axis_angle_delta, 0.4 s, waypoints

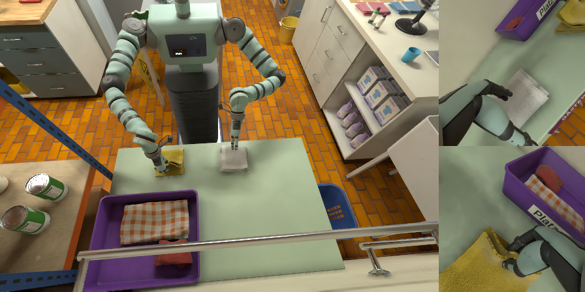R 626 -115 890, -40 15 -90, 91 1 -41, 0, tips 11 34 104, 20 43 104, 3 46 104. L 524 194 911, -5 1 -100, -100 7 5, 81, tips 13 10 104, 18 -87 105, 3 -89 105. Base. Camera 1023 79 1716, -50 5 -86, 8 100 1

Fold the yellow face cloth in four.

right position: 0.9 0.0 -0.8; rotation: -0.04 0.99 -0.10 2.2; thumb: 0.5 2.5 -1.3; index: -0.4 -1.5 -0.8; middle: 0.0 -0.7 -0.3
left position: 0.0 0.0 0.0; thumb: 0.0 0.0 0.0; index: 0.0 -0.1 0.0; middle: 0.0 0.0 0.0
base: 0.0 0.0 0.0
